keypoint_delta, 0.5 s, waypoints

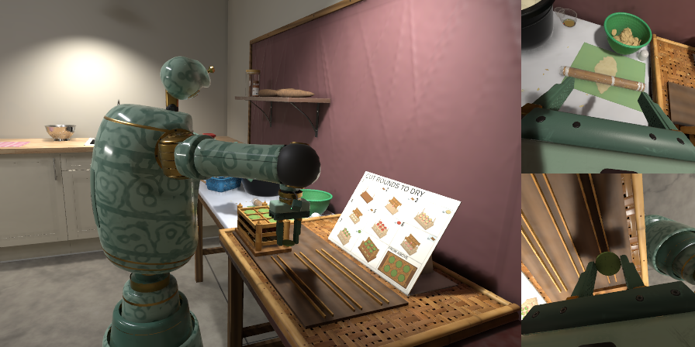R 92 410 962, -1 100 -2, -94 -1 -35, 42. L -61 359 1586, 70 64 31, 40 1 -92, 110. Base. Camera 563, 1 21 98, 100 -3 0

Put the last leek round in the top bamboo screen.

R442465626496499497504499500 L500500500500500501500500501 B500500500
